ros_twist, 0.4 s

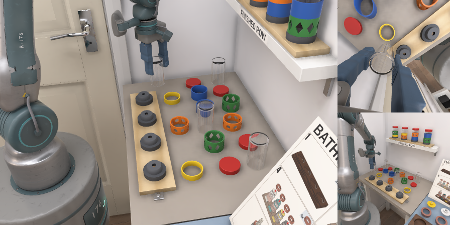R 272 350 115, -1 -1 -100, -61 -79 1, 48. Camera 509 -570 639, -16 79 -59, 99 16 -5

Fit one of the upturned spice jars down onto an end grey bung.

twist: {linear: {x: -0.080, y: -0.105, z: 0.016}, angular: {x: 0.00, y: 0.00, z: -0.25}}
gripper: {position: 0.036}
